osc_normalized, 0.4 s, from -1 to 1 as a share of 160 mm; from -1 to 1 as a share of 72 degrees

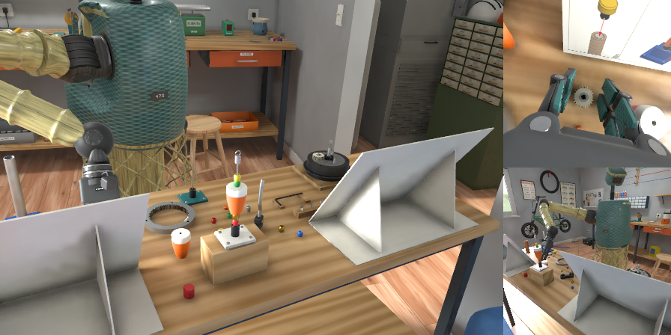R 697 -365 33, 53 -15 -83, -28 -96 0, 48. Camera 1502 -578 613, -72 54 -44, 58 81 5

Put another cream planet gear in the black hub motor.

[-0.002, 0.001, -0.016, 0.000, 0.000, 0.000, 0.14]
